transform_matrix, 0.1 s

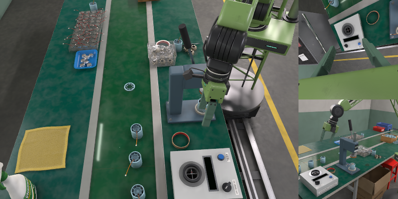R 940 -26 1088, 32 -2 -95, -88 -38 -29, 78. Base. Camera 1403 44 1738, -54 -31 -78, -44 90 -5
matrix: 0.358 -0.877 0.320 0.940 -0.923 -0.384 -0.020 -0.026 0.141 -0.288 -0.947 1.088; gripper: 0.078
base: 0.000 0.000 0.000

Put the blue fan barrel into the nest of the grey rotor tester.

matrix: 0.176 -0.910 0.376 0.917 -0.982 -0.190 0.001 0.010 0.070 -0.369 -0.927 1.046
